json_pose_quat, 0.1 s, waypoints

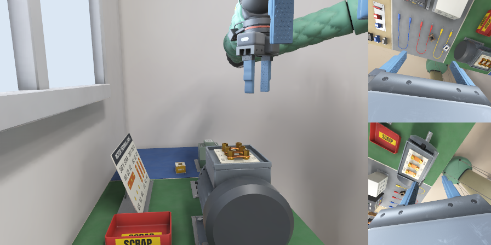R 618 -69 362, 0 0 -100, -78 -62 0, 60. L 734 350 432, 0 0 -100, 0 -100 0, 110. Base. Camera 861 558 389, -10 -98 -16, -99 11 -3
{"right": {"position": [0.618, -0.069, 0.362], "rotation": [0.000, 0.900, -0.435, 0.002], "gripper": 0.060}, "left": {"position": [0.734, 0.350, 0.432], "rotation": [0.001, 1.000, 0.000, -0.001], "gripper": 0.110}, "base": [0.000, 0.000, 0.000]}

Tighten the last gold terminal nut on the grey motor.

{"right": {"position": [0.614, -0.068, 0.365], "rotation": [0.001, 0.900, -0.435, -0.002]}, "left": {"position": [0.734, 0.350, 0.431], "rotation": [0.000, 1.000, 0.000, -0.001]}}
